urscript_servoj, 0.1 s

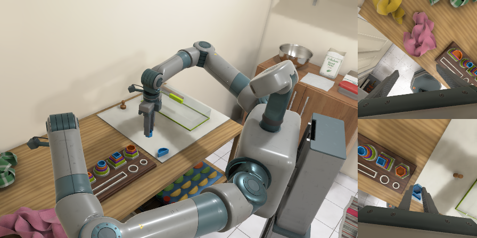R joints 101 37 -96 115 98 -87 77, 535 -153 126, -1 -1 -100, 0 -100 1, 29. L joints 111 59 -94 106 104 -100 76, 553 369 226, -1 0 -100, 48 -88 0, 128. Torso joints 640. Base. Camera 86 917 1023, 23 -78 -58, -93 -36 11
servoj([1.7589, 0.6505, -1.6718, 2.0074, 1.7130, -1.5252, 1.3500]) # right
rq_move(197) # right
servoj([1.9329, 1.0303, -1.6482, 1.8450, 1.8167, -1.7457, 1.3266]) # left
rq_move(0) # left
set_torso([0.640])
set_base([0.000, 0.000, 0.0000])

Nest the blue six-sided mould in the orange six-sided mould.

servoj([1.7298, 0.5127, -1.6688, 1.8721, 1.6884, -1.5100, 1.2660]) # right
rq_move(255) # right
servoj([1.9338, 1.0304, -1.6474, 1.8444, 1.8183, -1.7464, 1.3263]) # left
set_base([0.000, 0.000, 0.0004])
